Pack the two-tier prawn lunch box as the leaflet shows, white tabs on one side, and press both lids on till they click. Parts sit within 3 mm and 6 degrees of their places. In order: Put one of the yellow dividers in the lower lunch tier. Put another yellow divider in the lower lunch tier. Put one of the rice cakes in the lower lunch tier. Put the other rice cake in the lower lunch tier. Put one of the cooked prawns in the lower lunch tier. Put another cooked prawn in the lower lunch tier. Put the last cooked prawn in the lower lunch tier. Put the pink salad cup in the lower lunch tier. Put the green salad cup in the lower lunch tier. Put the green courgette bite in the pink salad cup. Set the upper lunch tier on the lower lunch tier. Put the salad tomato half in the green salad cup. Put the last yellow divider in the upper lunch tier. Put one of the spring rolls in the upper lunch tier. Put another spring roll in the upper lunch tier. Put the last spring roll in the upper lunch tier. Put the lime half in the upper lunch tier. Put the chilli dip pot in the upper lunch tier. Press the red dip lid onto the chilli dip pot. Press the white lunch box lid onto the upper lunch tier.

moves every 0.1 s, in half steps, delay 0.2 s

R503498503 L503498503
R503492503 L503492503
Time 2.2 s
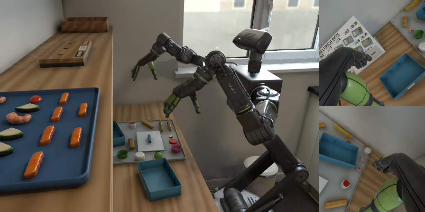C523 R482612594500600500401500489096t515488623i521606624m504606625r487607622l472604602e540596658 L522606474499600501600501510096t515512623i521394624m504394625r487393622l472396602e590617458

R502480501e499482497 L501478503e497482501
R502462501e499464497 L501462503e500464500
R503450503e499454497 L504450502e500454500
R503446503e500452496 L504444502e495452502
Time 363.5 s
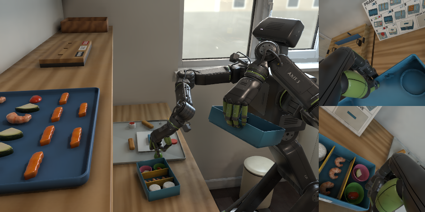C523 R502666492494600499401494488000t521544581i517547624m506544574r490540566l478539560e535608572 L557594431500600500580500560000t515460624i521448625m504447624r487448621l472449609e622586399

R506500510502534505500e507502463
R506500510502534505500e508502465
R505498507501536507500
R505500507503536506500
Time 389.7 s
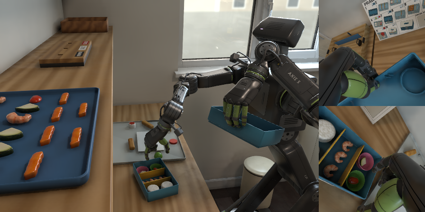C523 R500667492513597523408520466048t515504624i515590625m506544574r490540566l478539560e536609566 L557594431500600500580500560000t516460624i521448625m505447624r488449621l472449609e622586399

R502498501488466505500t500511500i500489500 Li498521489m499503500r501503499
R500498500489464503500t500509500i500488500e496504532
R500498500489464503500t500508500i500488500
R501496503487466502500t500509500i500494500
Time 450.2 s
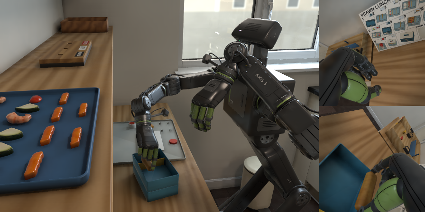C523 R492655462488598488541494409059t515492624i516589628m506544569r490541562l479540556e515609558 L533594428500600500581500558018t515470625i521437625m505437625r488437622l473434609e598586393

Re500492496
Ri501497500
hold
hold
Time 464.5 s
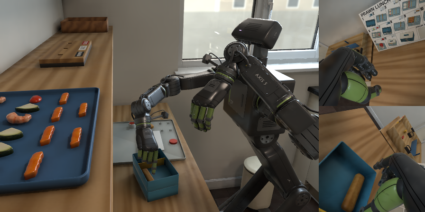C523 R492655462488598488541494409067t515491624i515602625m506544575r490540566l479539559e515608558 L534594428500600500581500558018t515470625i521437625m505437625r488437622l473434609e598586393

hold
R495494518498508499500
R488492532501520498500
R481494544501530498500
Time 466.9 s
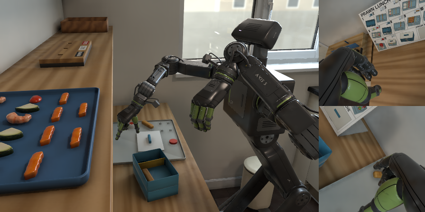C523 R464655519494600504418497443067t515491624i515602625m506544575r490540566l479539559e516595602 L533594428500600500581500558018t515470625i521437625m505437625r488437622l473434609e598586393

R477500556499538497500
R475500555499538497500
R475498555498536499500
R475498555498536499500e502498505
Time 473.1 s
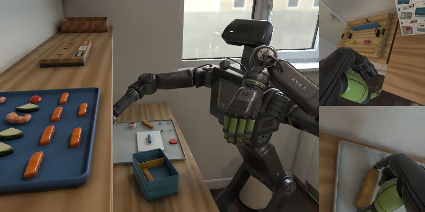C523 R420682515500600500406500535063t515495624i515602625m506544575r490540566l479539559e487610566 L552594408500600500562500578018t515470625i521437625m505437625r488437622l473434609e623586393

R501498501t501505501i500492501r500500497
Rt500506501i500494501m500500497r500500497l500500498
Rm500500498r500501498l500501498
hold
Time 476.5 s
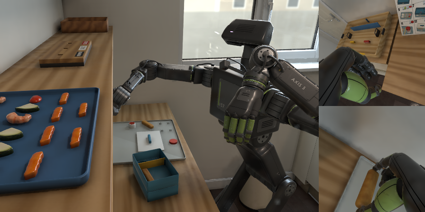C523 R438654503499600500401499485058t515497625i515598626m506544569r490541562l478540556e487595580 L552594409500600500562500578018t515470625i521437625m505437625r488437622l473434609e623586393

R546498472500464500500e502498507
R543498472499464499500
R543496472499462499500
R545496471499462501500
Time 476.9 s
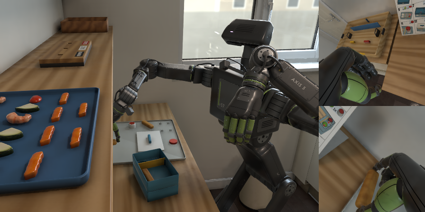C523 R446654497498600501408499461058t515498625i515598626m506544569r490541562l478540556e488595582 L552595409500600500562500578018t515470625i521437625m505437625r488437622l473434609e623586393

R546498472499464501500
R546498472500464500500
R545498471500464500500
R545498471499464499500
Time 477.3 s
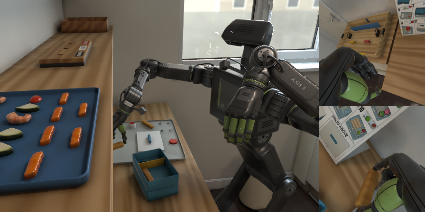C523 R457654490498600500424498435058t515498625i515597626m506544569r490541562l478540556e488596582 L552594409500600500562500578018t515470625i521437625m505437625r488437622l473434609e623586393

R545496474499464499500e498500490
R545496474500462500500e498496487
R545496471499462501500e498498487
R545498471497464500500e498500484
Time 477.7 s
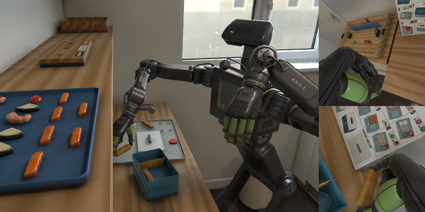C523 R466654484498600499442498418058t515498625i515597626m506544569r490541562l478540556e487596581 L552594408500600500562500578018t515470625i521437625m505437625r488437622l473434609e623586393

R546498472499464499500e498502482
R545496474500464500500e497506475
R543496472500464500500
R543498472499464499500
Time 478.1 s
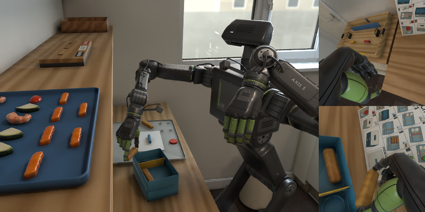C523 R477654476499600498471498404058t515498625i515597626m506544569r490541562l478540556e487596576 L552595408500600500562500578018t515470625i521437625m505437625r488437622l473434609e623586393

R546500472499462499500
R546496472499462501500
R545496474500464500500
R545498474500464500500
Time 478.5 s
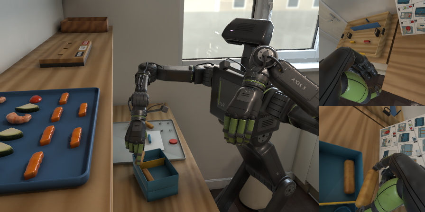C523 R485653470499600497496497400058t515498625i515597626m506544569r490541562l478540556e487598572 L552595408500600500562500578018t515470625i521437625m505437625r488437622l473434609e624586393

R543496472499464499500
R545498474499464499500
R538504478500470500500
R527508484499478501500
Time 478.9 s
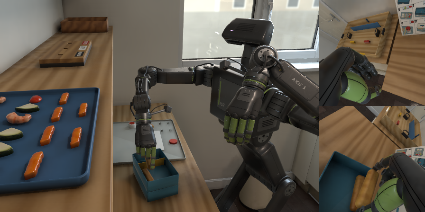C523 R496653463500600497527497404058t515498625i515597626m506544569r490541562l478540556e487602562 L552594408500600500562500578018t515470625i521437625m505437625r488437622l473434609e624586393

R515504493497488500500
R506500500500496500500
Re500492494
hold
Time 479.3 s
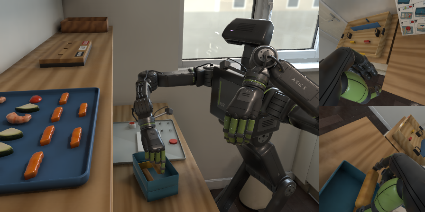C523 R501654459500600496540497408058t515498625i515597626m506544569r490541562l478540556e487604558 L552595408500600500562500578018t515470625i521437625m505437625r488437622l473434609e623586393

hold
hold
B501500499
B503500498
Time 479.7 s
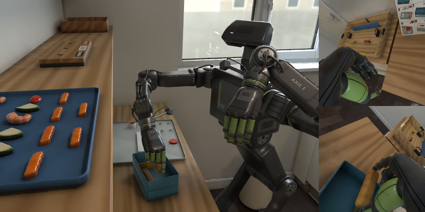C523 R501654460500600497540497408058t515498625i515597626m506544569r490541562l478540556e487603557 L552594408500600500562500578018t515470625i521437625m505437625r488437622l473434609e623587393

hold
hold
hold
hold
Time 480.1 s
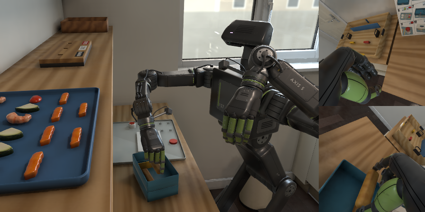C523 R500655460500600497540497408058t515498625i515597626m506544569r490541562l478540556e487603558 L551594408500600500562500578018t515470625i521437625m505437625r488437622l473434609e622587393

hold
hold
hold
R499504504 L500498503
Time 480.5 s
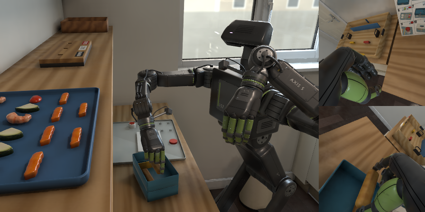C523 R500654460500600497540497408058t515498625i515597626m506544569r490541562l478540556e487603558 L551594408500600500562500578018t515470625i521437625m505437625r488437622l473434609e622587393

R497506506
R497504506
hold
hold
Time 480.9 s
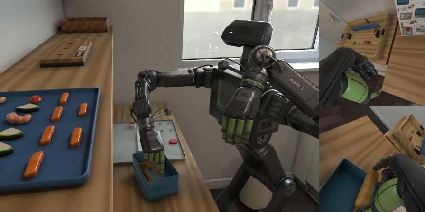C523 R499656460500600497540497408058t515498625i515597626m506544569r490541562l478540556e487604558 L551595408500600500562500578018t515470625i521437625m505437625r488437622l473434609e622587393

R505506527497500497500
R508518547496500496500
R504534537
R502546516
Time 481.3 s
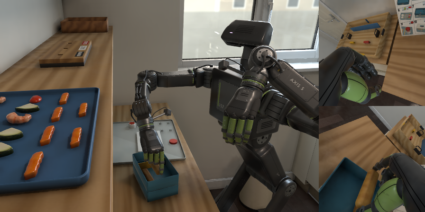C523 R500657463502600496540496408058t515498625i515597626m506544569r490541562l478540556e486606564 L551595408500600500562500578018t515470625i521437625m505437625r488437622l473434609e622587393

R500546503
R501538499
R501528501e501510496
R501518504
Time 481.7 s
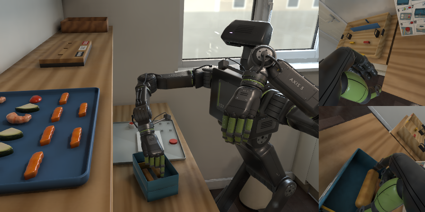C523 R500666466502600495540495408058t515498625i515597626m506544569r490541562l478540556e487610565 L551594408500600500562500578018t515470625i521437625m505437625r488437622l473434609e622587393

R501508504
hold
R500498503
hold
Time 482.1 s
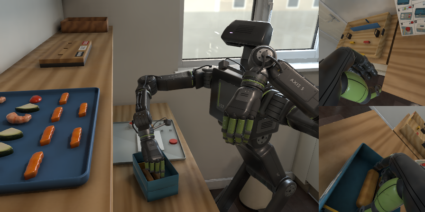C523 R500670466502600495540495408058t515498625i515597626m506544569r490541562l478540556e487612564 L551594408500600500562500578018t515470625i521437625m505437625r488437622l473434609e622587393

Rt501502500i500498500
Rt500501500i500499500
Rt500499500i500501500
Rt500497500i500503500
Rt500496500i500504499
hold
Rt500497500m500500502r500500502l500500501
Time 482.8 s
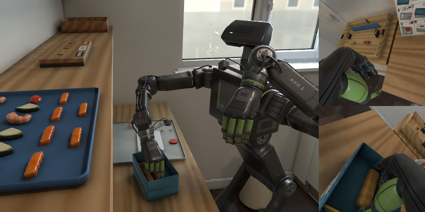C523 R500670466502600495540495408061t515496625i515599625m506544569r490541562l478540556e487612564 L551594408500600500562500578018t515470625i521437625m505437625r488437622l473434609e622587393

hold
hold
Ri500504499l500499501
Ri500505498
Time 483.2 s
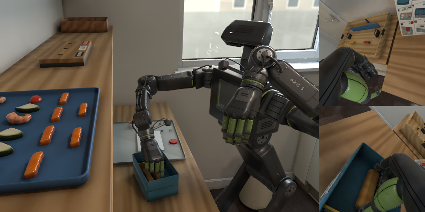C523 R500670466502600495540495408065t515492624i515599626m506544571r490541563l478540557e487612564 L551594408500600500562500578018t515470625i521437625m505437625r488437622l473434609e622587393

hold
Ri500501499
R501494501
R501478501
R501458501i500504499
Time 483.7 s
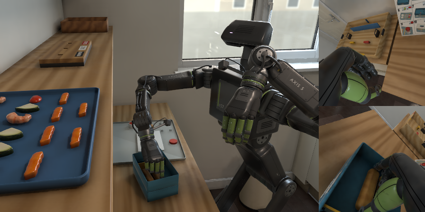C523 R500670466502600495540495408066t515491624i515600626m506544571r490541564l478539558e487612564 L551594408500600500562500578018t515470625i521437625m505437625r488437622l473434609e622587393

R501446504i500504499m500500501
R501444504m500500502r500499501l501500501
R494448500m500500502r500500502
R486458495m500500502r500500502l501500501
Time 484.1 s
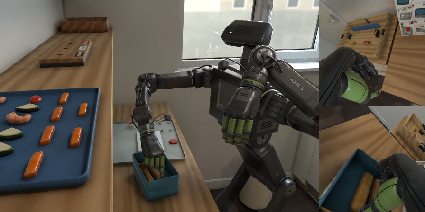C523 R500662466502600495540495408066t515491624i515602625m506544572r490541564l478539558e486607565 L551594408500600500562500578018t515470625i521437625m505437625r488437622l473434609e622587393

R472476489l500500501e501490484
R463490487e501494479
R474498492e501500484
R494500500
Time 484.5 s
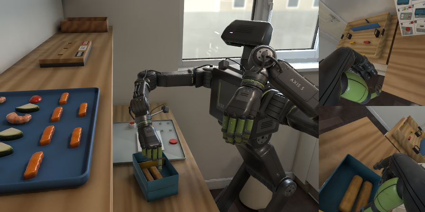C523 R495654464502600495540495408067t515491624i515602625m506544574r490541566l479539559e486604562 L551594408500600500562500578018t515470625i521437625m505437625r488437622l473434609e622587393

hold
hold
hold
hold
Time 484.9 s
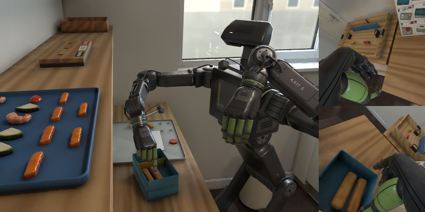C523 R493655463502600495540495408067t515491624i515602625m506544574r490541566l479539559e486605562 L551594408500600500562500578018t515470625i521437625m505437625r488437622l473434609e622587393

R499498501
hold
hold
hold
R521508512503500503500
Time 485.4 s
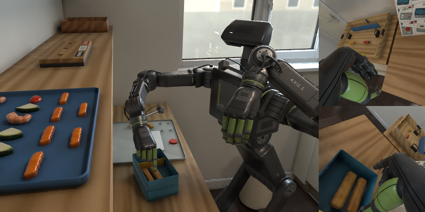C523 R493655463502600495540495408067t515491624i515602625m506544574r490541566l479539559e486605562 L551594408500600500562500578018t515470625i521437625m505437625r488437622l473434609e622587393

R541520520507500504500
R536526518507502504500
R519530510
R506534506
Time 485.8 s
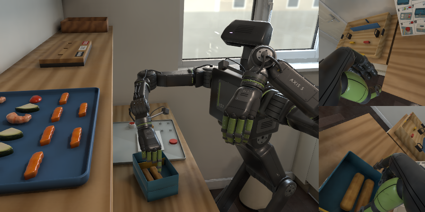C523 R499659466500600499539499408067t515491624i515602625m506544574r490541566l479539559e486604563 L551594408500600500562500578018t515470625i521437625m505437625r488437622l473434609e622587393

R501530504
R500518503
hold
hold
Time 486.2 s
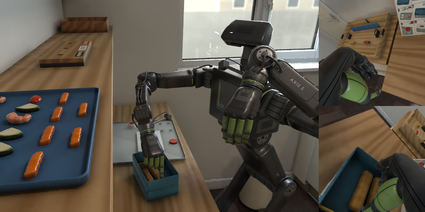C523 R500664466500600499539500408068t515490624i515602625m506544574r490541566l479539559e486607563 L551594408500600500562500578018t515470625i521437625m505437625r488437622l473434609e622587393

hold
R501508504
R501514504
R500518506
R499522507499498499500
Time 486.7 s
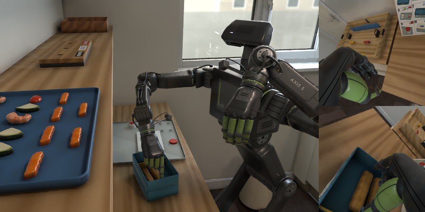C523 R500664466499600500539500408069t515489623i515602625m506544574r490541566l479539559e486607562 L551594408500600500562500578018t515470625i521437625m505437625r488437622l473434609e622586393

R499528507t501505502
R497532509
R497536511497500497500t501508503
R496538513t502510503e500518511
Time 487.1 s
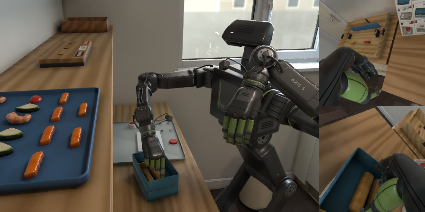C523 R500665465499600501540501408072t514486622i515602625m506544574r490541566l479539559e487608561 L552594408500600500562500578018t515470625i521437625m505437625r488437622l473434609e622586393

Rt502511504i500502500
Rt502513504
R495536514t502515504i500503499
Rt503516504i500502499
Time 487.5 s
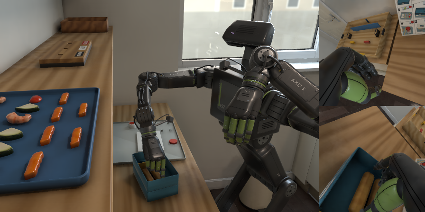C523 R500666465497600503539504408073t514484622i515601625m506544574r490541566l479539559e487606559 L552594408500600500562500578018t515470625i521437625m505437625r488437622l473434609e621587393

R495532514t502517505
R497516514t502518505
R496498513t502518505i500503499
R497480509t503516504
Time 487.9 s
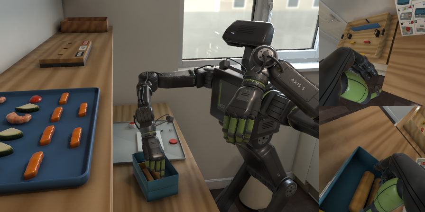C523 R500666465497600505539506408069t515487623i515599626m506544574r490541566l479539559e487606559 L552594408500600500562500578018t515470625i521437625m505437625r488437622l473434609e621587393

R501468504
R504470501t499494499
Rt498488497
hold
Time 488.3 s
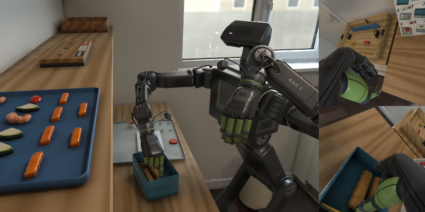C523 R499661466500600501540501408053t517504627i515600626m506544574r490541566l479539559e486605562 L550594408500600500563500578018t515470625i521437625m505437625r488437622l473434609e621587393

Rt499494498
Rt500497499
Ri500503499
hold
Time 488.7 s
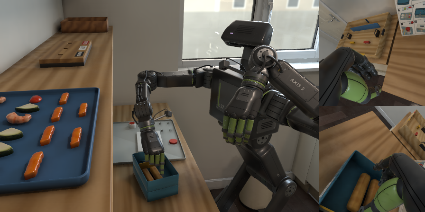C523 R500661466500600500540500408065t515492624i515600626m506544574r490541566l479539559e486605563 L551594408500600500562500578018t515470625i521437625m505437625r488437622l473434609e622587393

Rt500499500
hold
hold
hold
hold
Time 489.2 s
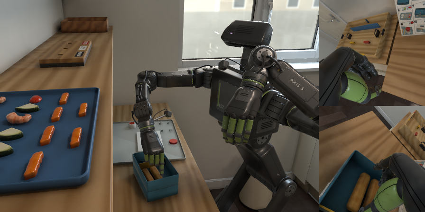C523 R500661466500600500540500408067t515490624i515600625m506544574r490541566l479539559e486605563 L551594408500600500562500578018t515470625i521437625m505437625r488437622l473434609e622587393

Rt500498499i500505498
hold
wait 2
Rt500499500
hold
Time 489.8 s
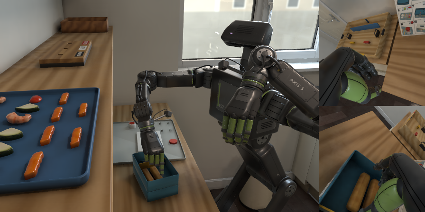C523 R500661466500600500540500408069t515488623i515601625m506544574r490541566l479539559e486605563 L551594408500600500562500578018t515470625i521437625m505437625r488437622l473434609e622587393

hold
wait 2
Rt500503501i500499500
Rt500504501i500498500m500500498r500500498l500500499
Rt500502501i500501500m499500500r500499500l501500500
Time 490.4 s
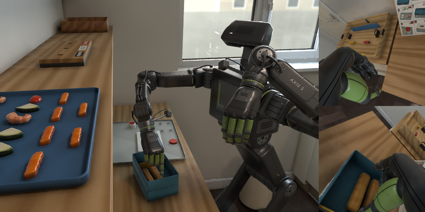C523 R500661466500600500540500408070t515488623i515601625m506544574r490541566l479539559e486605563 L551594408500600500562500578018t515470625i521437625m505437625r488437622l473434609e622587393

Rt500501500i500506498m500500501
Rl500500501
hold
hold
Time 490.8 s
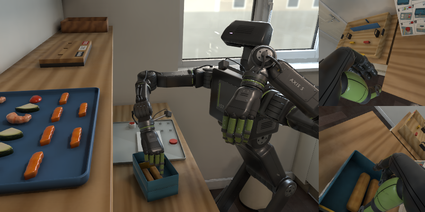C523 R500661466500600500540500408066t515490624i515599626m506544574r490540566l479539559e486605563 L551594408500600500562500578018t515470625i521437625m505437625r488437622l473434609e622587393

Rt500497499i500507498
hold
hold
hold
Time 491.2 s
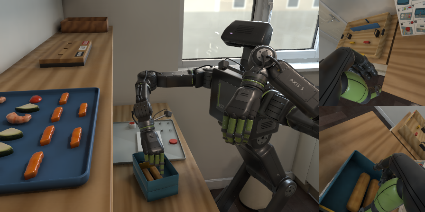C523 R500661466500600500540500408068t515490623i515602625m506544575r490540566l478539560e486605563 L551594408500600500562500578018t515470625i521437625m505437625r488437622l473434609e622587393

Rt500499500
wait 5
Rt500504501i500497501
Rt500513503i500488503m500500498r500501498l501500498
Rt500505501i500495501m500500499r500501500l501500500
Rt500498500i500502500r500500501
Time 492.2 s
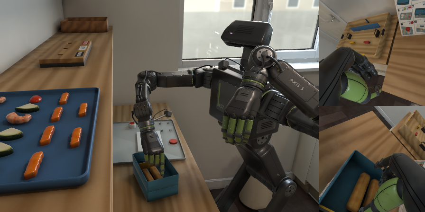C523 R500661466500600500540500408069t515490624i515604624m506544575r490540566l478539560e486605563 L551594408500600500562500578018t515470625i521437625m505437625r488437622l473434609e622587393

Rm500500501l500500501
hold
Rt500499500
hold
